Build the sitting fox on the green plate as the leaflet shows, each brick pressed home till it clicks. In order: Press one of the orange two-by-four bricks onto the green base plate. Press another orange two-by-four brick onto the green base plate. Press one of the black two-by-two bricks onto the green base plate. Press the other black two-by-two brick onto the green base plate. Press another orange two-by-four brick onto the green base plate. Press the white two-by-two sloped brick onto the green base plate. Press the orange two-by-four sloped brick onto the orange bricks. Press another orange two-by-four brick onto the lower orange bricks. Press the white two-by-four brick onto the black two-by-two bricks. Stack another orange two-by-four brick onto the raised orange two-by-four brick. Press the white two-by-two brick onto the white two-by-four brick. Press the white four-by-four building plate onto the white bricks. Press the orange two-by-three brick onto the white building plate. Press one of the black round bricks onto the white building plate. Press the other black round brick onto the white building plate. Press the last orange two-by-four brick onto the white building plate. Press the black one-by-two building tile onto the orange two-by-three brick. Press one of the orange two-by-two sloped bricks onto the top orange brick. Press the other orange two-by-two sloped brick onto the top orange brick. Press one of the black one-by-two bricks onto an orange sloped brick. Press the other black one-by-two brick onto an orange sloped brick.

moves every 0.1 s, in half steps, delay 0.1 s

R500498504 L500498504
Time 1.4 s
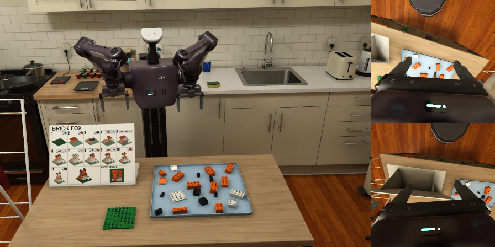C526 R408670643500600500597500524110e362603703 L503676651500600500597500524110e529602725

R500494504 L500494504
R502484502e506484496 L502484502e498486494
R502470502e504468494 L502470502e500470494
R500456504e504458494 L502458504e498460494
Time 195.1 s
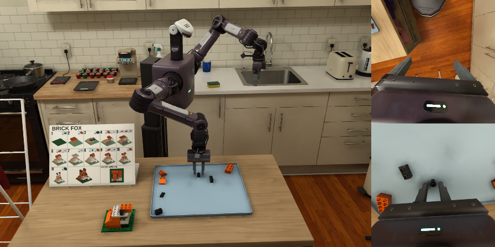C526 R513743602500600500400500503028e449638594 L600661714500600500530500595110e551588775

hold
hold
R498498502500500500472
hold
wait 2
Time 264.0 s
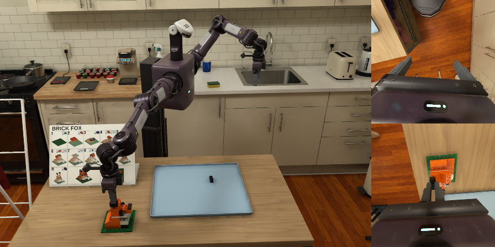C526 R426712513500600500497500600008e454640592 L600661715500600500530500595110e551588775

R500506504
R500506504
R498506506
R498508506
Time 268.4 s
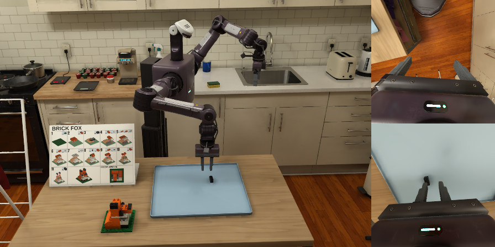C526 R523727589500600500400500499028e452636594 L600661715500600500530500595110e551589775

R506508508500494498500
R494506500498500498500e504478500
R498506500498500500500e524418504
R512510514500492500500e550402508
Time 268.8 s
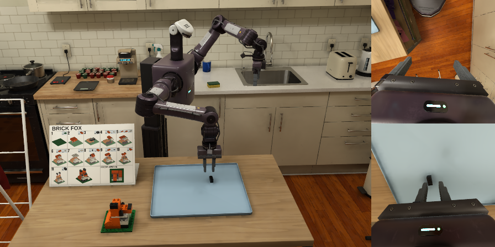C526 R525729589500600499400500496028e454641592 L600661714500600500530500595110e551588775

R518514524502488500500e550440506
R512510516502490500500e532474502
R504514510502494500500e518494498
R500520504500496498500e518502498
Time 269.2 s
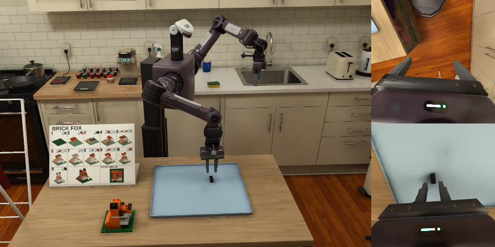C526 R528732592500600500401500489028e462628593 L600661715500600500530500595110e551588775

R498522502
R498510502500498500500
hold
hold
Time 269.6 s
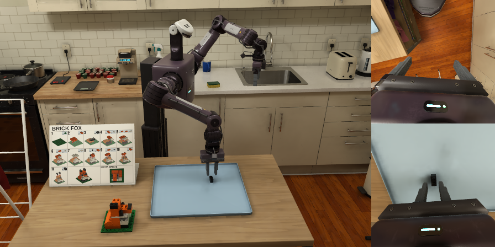C526 R528736592500600500401500487028e465628593 L600661715500600500530500595110e551588775

hold
hold
hold
R494498500
hold
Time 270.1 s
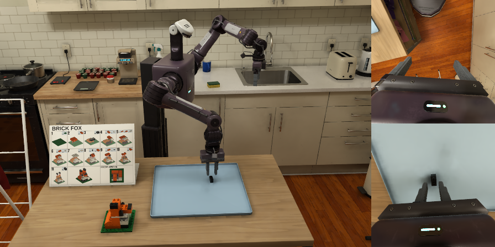C526 R528736592500600500401500487028e464628593 L600661715500600500530500595110e551588775

hold
R498498502
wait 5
R496506502
R496516500
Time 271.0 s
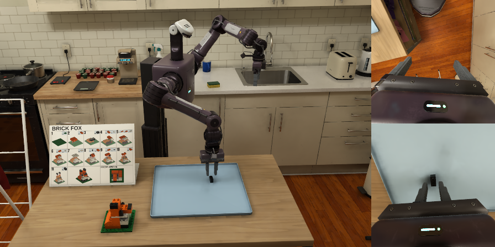C526 R528736592500600500401500487028e464628593 L600661715500600500530500595110e551588775

R496522500
R498524502
R498520502
R498516502
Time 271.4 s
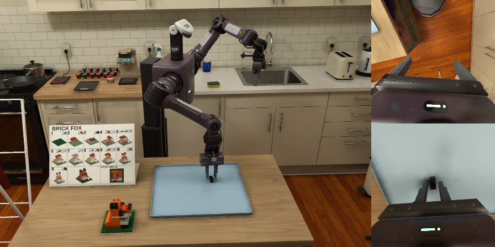C526 R528741592500600501401500487028e466630592 L600661714500600500530500595110e551588775

R498508502
hold
hold
R498496502500500500472
hold
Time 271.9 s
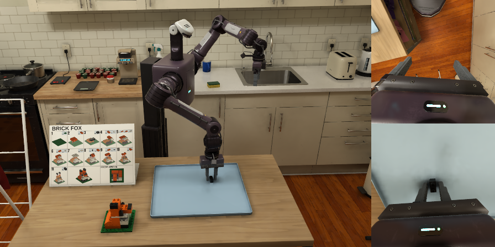C526 R528744592500600500401500487028e467630592 L600661715500600500530500595110e551588775

hold
hold
hold
hold
hold
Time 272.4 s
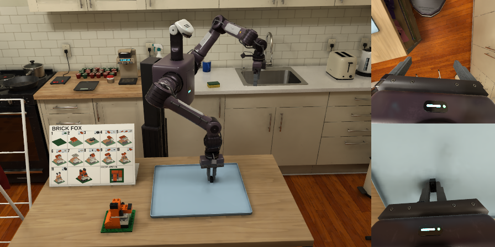C526 R528744592500600501401500487014e467630592 L600661715500600500530500595110e551588775

hold
R498486502
R496470502498502500500
R494448500498506500500
R488434496500512500500
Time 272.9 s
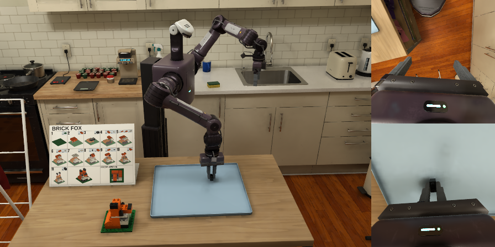C526 R528740592500600500401500488014e466630592 L600661714500600500530500595110e551588775

R470438484500520500500e464466514
R450452472500526500500e462446524
R434462461500530500500e458446530
R422470453500534500500e456452532
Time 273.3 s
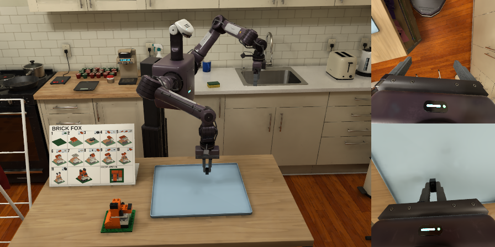C526 R518727586500600500400500508014e454620598 L600661715500600500530500595110e551588775

R416476449500536500500e460456532
R416480449500536502500
R416480449500536502500
R418478449500536500500
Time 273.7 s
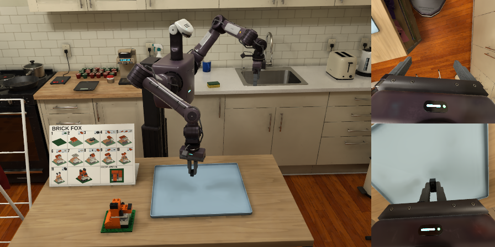C526 R502723575500600500405500531014e447612604 L600661715500600500530500595110e551588775

R418478449498538500500
R416478449498536500500
R416478449500536500500
R418478449500536500500
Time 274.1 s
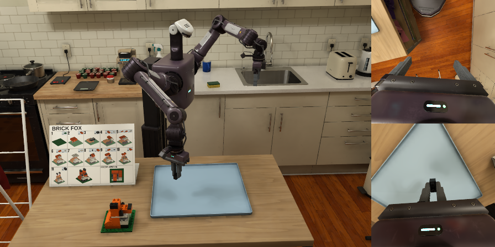C526 R484719564500600500417500556014e441607610 L600661715500600500530500595110e551588775

R418478449500536502500
R418478449500536502500
R418478449498536500500
R416478449498536500500
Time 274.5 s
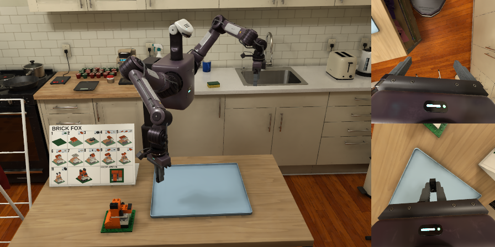C526 R464714550500600500439500579014e437606613 L600661714500600500530500595110e551588775

R416478449500536500500
R418478451500536500500
R418478449498536500500
R418480449498536502500
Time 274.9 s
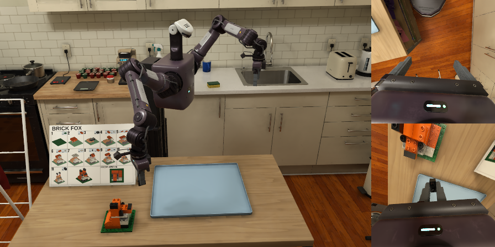C526 R446709538501600500463500593014e437609611 L600661715500600500530500595110e551588775

R420484451500536502500
R426490455500534500500
R436502461500530500500
R448516468498524500500
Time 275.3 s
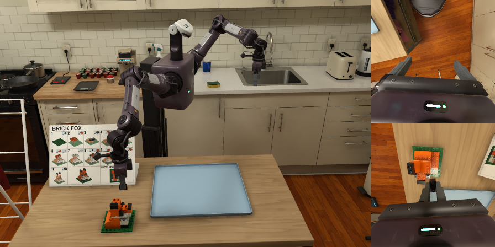C526 R430708528500600501488499599014e441617604 L600661714500600500530500595110e551588775

R466524482498516502500
R486524494498510500500
R496520502
R498516504500502500500
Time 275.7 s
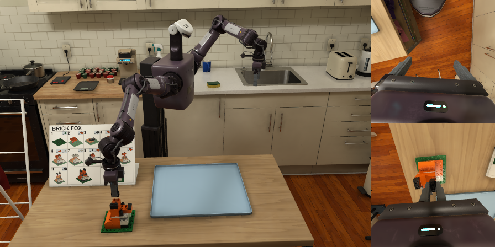C526 R425713525500600500497500600014e441623601 L600661714500600500530500595110e551588775

R498510504
R500504502
hold
hold
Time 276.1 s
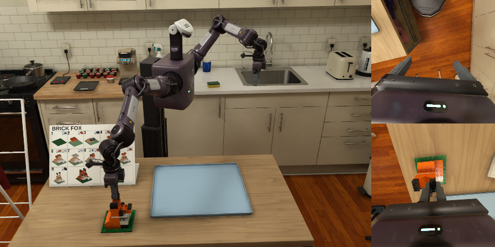C526 R425715525500600500497500600014e441624601 L600661715500600500530500595110e551588775

hold
hold
hold
R500498504
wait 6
R498500504
R498504506
R498508506
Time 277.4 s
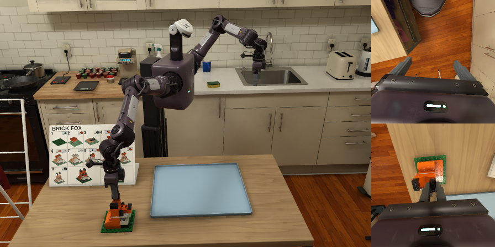C526 R425715525500600500497500600014e441624601 L600661715500600500530500595110e551588775

R498506504
R500506502
R500508502
R498512504
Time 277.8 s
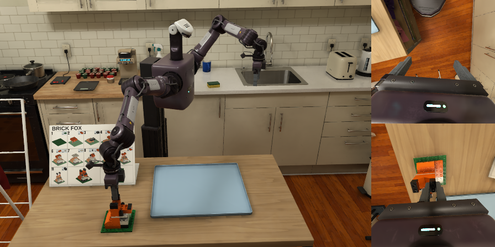C526 R426717525500600500497500600014e441625601 L600661715500600500530500595110e551588775

R498518504
R498516504
hold
hold
